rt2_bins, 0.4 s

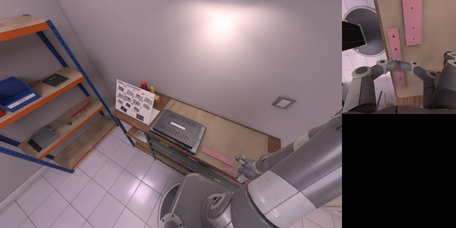R 367 -134 902, 5 10 -99, 98 -20 2, 2, tips 0 -15 158, 30 116 164, 0 10 160, -30 116 164. Base. Head 28 52. Camera 6 191 1743, 54 29 -79, 47 -88 0

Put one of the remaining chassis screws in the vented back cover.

0 150 191 169 128 128 125 255 128 128 128 128 128 128 128 128 128 128 128 128 128 128 128 128 128
